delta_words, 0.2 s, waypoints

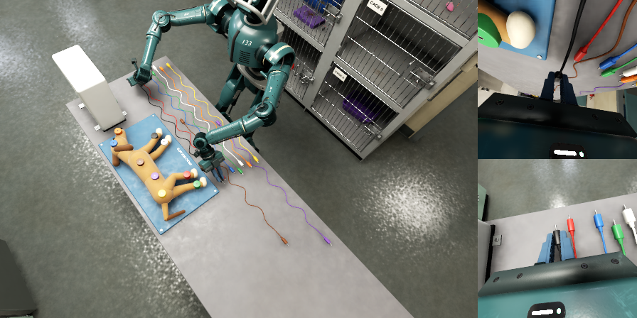R -512 1228 1126, -48 70 53, 73 -1 68, 13. L -6 1202 517, 42 74 -52, 74 5 67, 13. Base. Camera 1266, 6 89 46, 100 -7 0

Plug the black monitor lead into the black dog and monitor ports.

R left 10 up 50 tipaway 5 ccw 18 close 13 L left 40 up 90 away 30 tipaway 5 ccw 12 tipleft 19 close 13 B500500500
